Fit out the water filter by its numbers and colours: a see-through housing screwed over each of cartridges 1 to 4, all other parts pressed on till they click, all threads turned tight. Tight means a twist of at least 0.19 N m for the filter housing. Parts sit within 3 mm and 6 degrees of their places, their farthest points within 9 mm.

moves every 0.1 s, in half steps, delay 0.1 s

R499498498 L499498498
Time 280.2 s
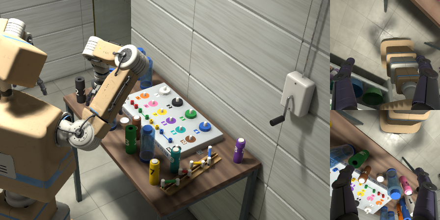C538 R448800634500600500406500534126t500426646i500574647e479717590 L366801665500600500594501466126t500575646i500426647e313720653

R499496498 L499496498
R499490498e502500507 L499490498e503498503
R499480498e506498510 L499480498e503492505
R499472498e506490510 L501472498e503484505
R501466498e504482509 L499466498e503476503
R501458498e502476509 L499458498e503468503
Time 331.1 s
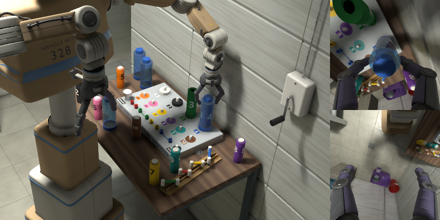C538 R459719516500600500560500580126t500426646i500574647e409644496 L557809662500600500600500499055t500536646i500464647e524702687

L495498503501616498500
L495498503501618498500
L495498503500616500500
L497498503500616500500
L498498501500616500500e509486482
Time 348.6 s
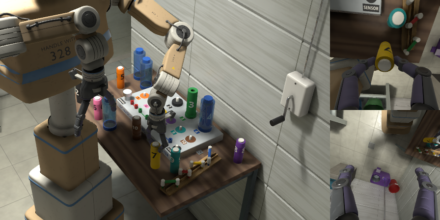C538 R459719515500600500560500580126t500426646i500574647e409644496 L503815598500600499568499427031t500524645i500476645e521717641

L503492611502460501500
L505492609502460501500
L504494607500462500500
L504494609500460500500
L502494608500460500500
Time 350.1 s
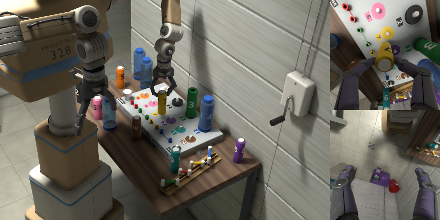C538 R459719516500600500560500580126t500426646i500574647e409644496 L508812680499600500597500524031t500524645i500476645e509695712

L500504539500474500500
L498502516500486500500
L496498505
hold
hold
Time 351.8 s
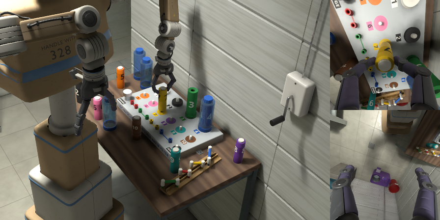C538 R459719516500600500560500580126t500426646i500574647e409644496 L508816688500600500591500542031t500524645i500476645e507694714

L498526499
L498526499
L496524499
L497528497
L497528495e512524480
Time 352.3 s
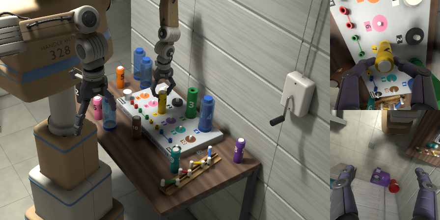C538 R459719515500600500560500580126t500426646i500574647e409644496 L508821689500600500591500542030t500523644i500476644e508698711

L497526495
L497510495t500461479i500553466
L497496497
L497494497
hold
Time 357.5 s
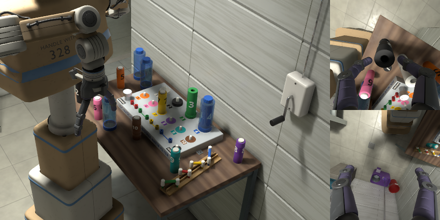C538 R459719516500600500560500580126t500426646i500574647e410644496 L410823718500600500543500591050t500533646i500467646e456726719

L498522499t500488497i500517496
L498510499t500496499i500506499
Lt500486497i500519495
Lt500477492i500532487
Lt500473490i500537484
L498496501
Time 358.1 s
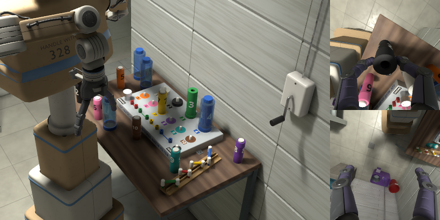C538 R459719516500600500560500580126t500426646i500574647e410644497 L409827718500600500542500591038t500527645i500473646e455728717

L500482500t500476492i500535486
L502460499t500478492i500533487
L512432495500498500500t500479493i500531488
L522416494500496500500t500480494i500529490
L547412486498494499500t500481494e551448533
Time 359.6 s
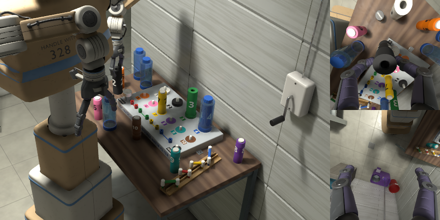C538 R459719516500600500560500580126t500426646i500574647e410644496 L458802705500600500534500594038t500527646i500473646e496695721

L614498494500494500500
L612498499
L611498503499494502500
L612498508502494501500
L611498512502494501500
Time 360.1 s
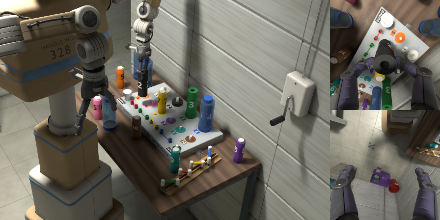C538 R459719516500600500560500580126t500426646i500574647e409644496 L488803703500600499530501595038t500527646i500473646e504680718

L611500512
L611502512500496500500
L599504510500494500500
L587504509500494500500
L562506507
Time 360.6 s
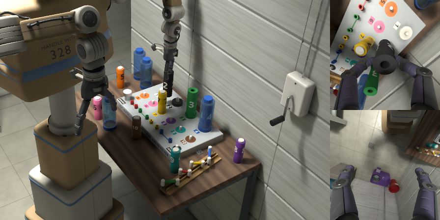C538 R459719516500600500560500580126t500426646i500574647e409644496 L517804706500600500526500597038t500527646i500473646e505680717

L538506504501498498500
L518502503
L502498501
hold
hold
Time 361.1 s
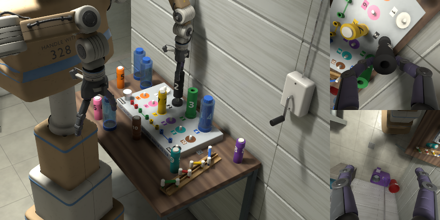C538 R459719516500600500560500580126t500426646i500574647e409644496 L527806707500600500524500597038t500527646i500473646e505684716

hold
hold
hold
hold
L494506500
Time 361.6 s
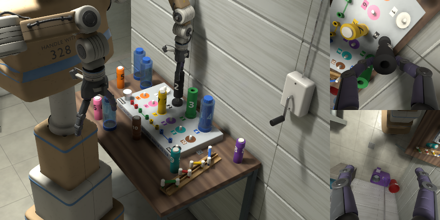C538 R459719516500600500560500580126t500426646i500574647e409644496 L527806707500600500524500597038t500527646i500473646e505684716

L494518500
L496526499
L498528499
L498524499
L496516499
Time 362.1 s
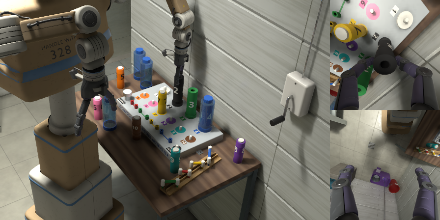C538 R459719516500600500560500580126t500426646i500574647e409644496 L527812707500600500524500597038t500527646i500473646e505689716

L496506499
hold
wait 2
Lt500488497i500519495
L498494501t500496499i500507499
L496478501t500501500i500499500
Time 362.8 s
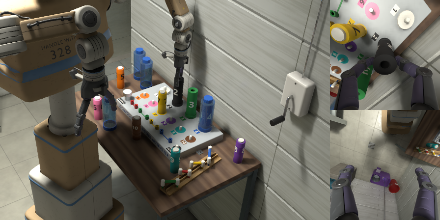C538 R459719516500600500560500580126t500426646i500574647e409644496 L527814707500600500524500597038t500527646i500472646e505692716

L493458504t500503500i500497500
L480440519t500505500i500495500
L465432536t500518500i500483500
L447448556t500520500i500480500
L435468571
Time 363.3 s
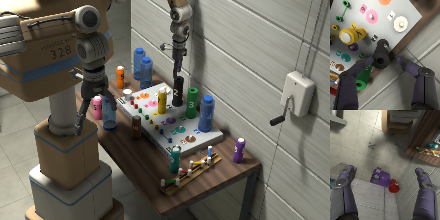C538 R459719516500600500560500580126t500426646i500574647e409644496 L523804710500600500524500597054t500536646i500465647e505680717

L429492578i500492500
L428504580
L428508580
L428510582
L428512580
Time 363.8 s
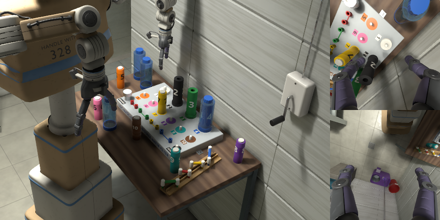C538 R459719516500600500560500580126t500426646i500574647e409644496 L507802730500600500523500597084t500551646i500449647e504676717

L429512578
L435512571
L444514561
L459512543
L474510526
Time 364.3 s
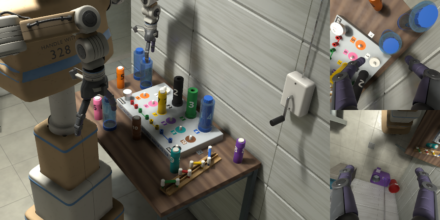C538 R459719516500600500560500580126t500426646i500574647e409644496 L490806749500600499524501597084t500551646i500449647e500688720

L487506511
L493502504
hold
hold
hold
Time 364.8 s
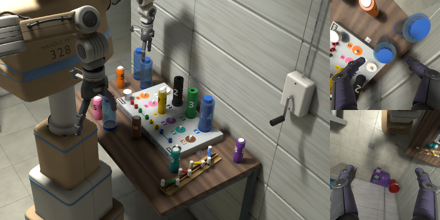C538 R459719516500600500560500580126t500426646i500574647e409644496 L487808753500600500523500597084t500551646i500449647e497693721

hold
hold
L501496498
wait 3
L496524501t500486500i500511500
L496548501
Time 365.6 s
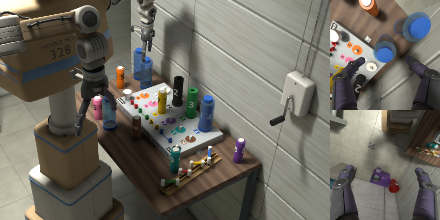C538 R459719516500600500560500580126t500426646i500574647e409644496 L487807753500600500523500597084t500551646i500449647e498692721

L496556499t500488500i500511500
L496548499t500496500i500505500
L498528499502500501500t500498500i500505500
L498512499t500496499i500507499
Lt500484497i500523495
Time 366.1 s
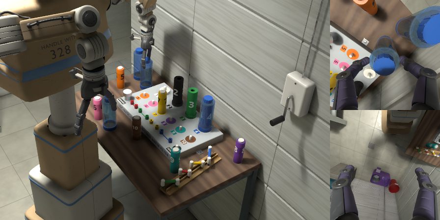C538 R459719516500600500560500580126t500426646i500574647e409644496 L487819753500600500524500597059t500537646i500461647e493703721

Lt500474493i500537489
Lt500472492i500540487
L496496501t500471491i500541486
L498482499t500474493i500538488
L499462498500498500500t500476494i500535490
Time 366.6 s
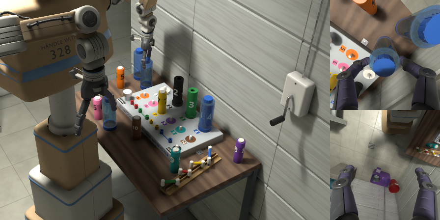C538 R459719516500600500560500580126t500426646i500574647e409644496 L487820753500600500523500597055t500535645i500463646e493703721

L505438491500484500500t500478495i500533491
L512420480500470500500t500479495i500532492
L525410468498462499500t500480495i500530492
L535412456498462499500
L541418447498462499500i500529493
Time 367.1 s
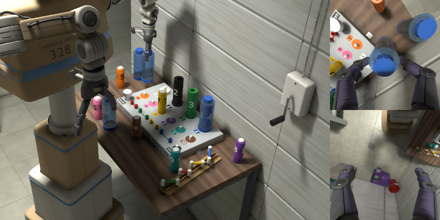C538 R459719516500600500560500580126t500426646i500574647e409644496 L490804749500600501506499600055t500535646i500463646e500687720

L547422440500460500500e514402479
L550430437498460499500
L551434435498460499500
L550436437498462501500
L553434434498460499500
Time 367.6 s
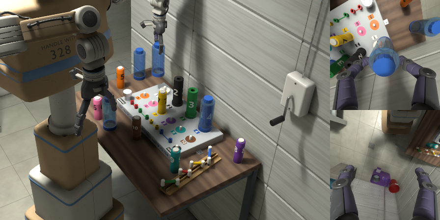C538 R459719516500600500560500580126t500426646i500574647e409644496 L503786735500600500472500596055t500535646i500463646e504663714

L553436434500460500500
L553436434500462500500
L553440434498462499500
L553446434498462499500
L550470437498460499500
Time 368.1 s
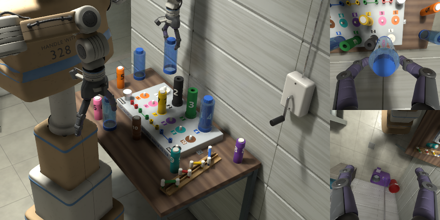C538 R459719516500600500560500580126t500426646i500574647e409644496 L517771718500600501441500581055t500535646i500463646e503646706

L543494448500462500500
L528514466498466499500
L511522484498474499500
L499516496
hold
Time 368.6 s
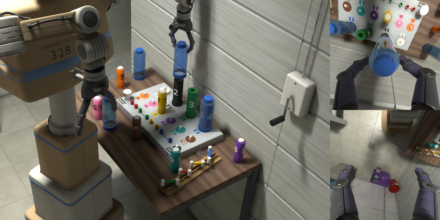C538 R459719516500600500560500580126t500426646i500574647e409644496 L527770707500600500419500559055t500535646i500463646e505647704

hold
hold
hold
hold
L497508503500498500500
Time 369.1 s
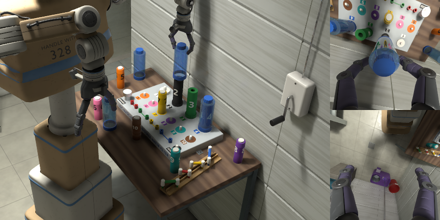C538 R459719516500600500560500580126t500426646i500574647e409644496 L527771706500600500418500558055t500535646i500463646e505647705

L495522505
L495542503e518542509
L496562501
L498582499
L498598499
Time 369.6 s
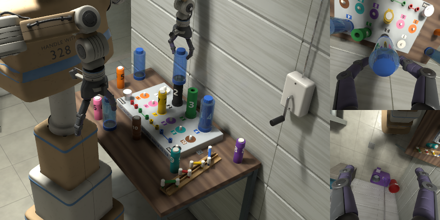C538 R459719516500600500560500580126t500426646i500574647e409644496 L527780707499600500418500557055t500535646i500463646e508655707

L498604501
L496598501
L494572498
L494540498
L498518499
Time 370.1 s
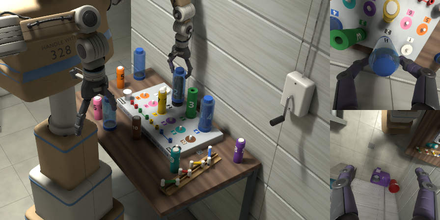C538 R459719516500600500560500580126t500426646i500574647e409644496 L526805707499600499418500557055t500535646i500463646e507682715

L498512499501502498500
L499506498501512498500
L501502498501528498500
L501502498500562500500
L501502498500594500500
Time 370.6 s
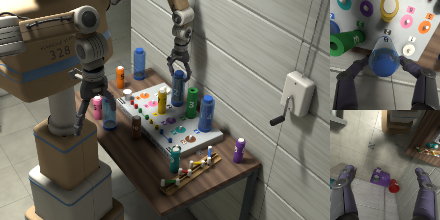C538 R459719515500600500560500580126t500426646i500574647e409644496 L526808707500600500423500564055t500535646i500463646e506686716

L501502498500612500500
L499502498500614500500
L499502498500618500500
L499502498500616500500
L499502498498616499500
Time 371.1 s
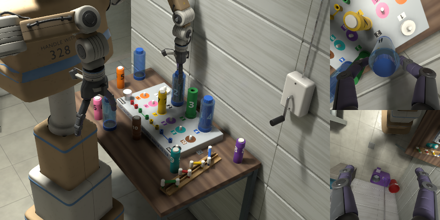C538 R459719516500600500560500580126t500426646i500574647e410644496 L527808707500600501505499600055t500535646i500463646e506686716

L497502497498616499500
L497502497500616500500
L497502497500618500500
L497502497500618500500
L496502499500618500500
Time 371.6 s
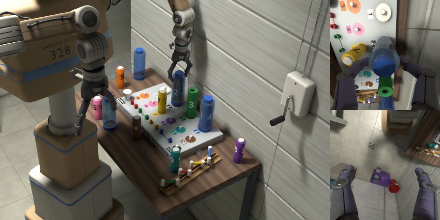C538 R459719516500600500560500580126t500426646i500574647e410644496 L527808707500600500587500549055t500535646i500463646e506686716

L496502499500618500500
L496502499500618500500
L496502501500616500500
L496502501500618500500
L496500501500616500500
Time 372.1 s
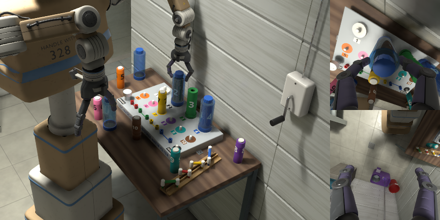C538 R459719516500600500560500580126t500426646i500574647e409644496 L527808706500600500587500450055t500535646i500463646e506686716

L496500501500616500500
L498502501502618501500
L498502501502618501500
L498500501500618500500
L498500501500610500500
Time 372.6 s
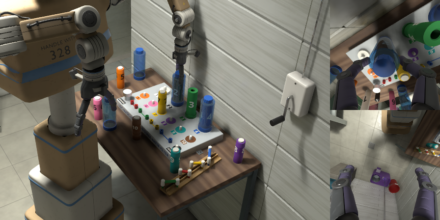C538 R459719516500600500560500580126t500426646i500574647e410644496 L527808706500600500504500400055t500535646i500463646e506686716

L499500502500572500500
L499500502
hold
hold
L499498502501496498500t500490498i500516498
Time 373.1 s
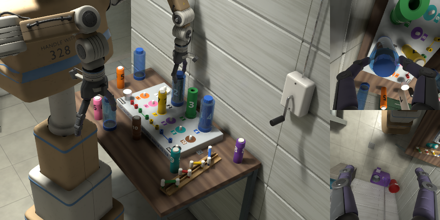C538 R459719516500600500560500580126t500426646i500574647e410644496 L526808706500600500453499412055t500535646i500463646e506686716

L499498502501484498500t500501500i500501500
L499498502500448500500t500502500i500498500
L498496499500408500500t500503500i500495500
L498496499501386498500i500496500
L498496499502384499500i500498500
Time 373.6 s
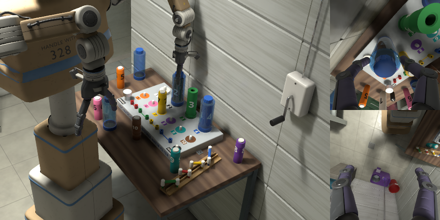C538 R459719516500600500560500580126t500426646i500574647e409644496 L527809706500600500496500400062t500539646i500460646e506686716

L496496499500382500500t500502500
L496496499500382500500
L496496501500380500500
L496496499500380500500
L496496499501382498500
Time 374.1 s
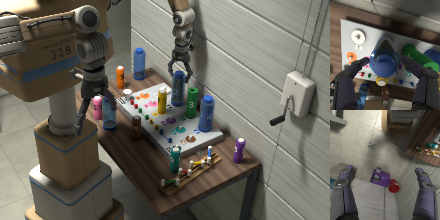C538 R459719516500600500560500580126t500426646i500574647e409644496 L527809706500600500585500447065t500541646i500459646e506686716

L496496501501384498500
L496496501500380500500
L498496499500382500500
L498496499500382500500
L496496499500382500500
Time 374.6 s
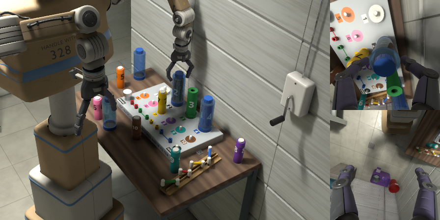C538 R459719516500600500560500580126t500426646i500574647e409644496 L527808706500600500588500547065t500541646i500459646e506686716

L496496499500384500500
L496498501501380498500
L496498501501380498500
L496496499500382500500
L498496499500382500500
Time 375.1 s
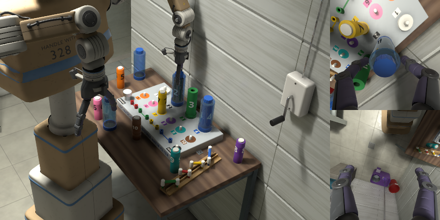C538 R459719516500600500560500580126t500426646i500574647e409644496 L526809707500600500505500600065t500541646i500459646e506686716

L498496499500380500500
L498496499501380498500
L498496499501382498500
L496496501501382498500
L496498501498382499500
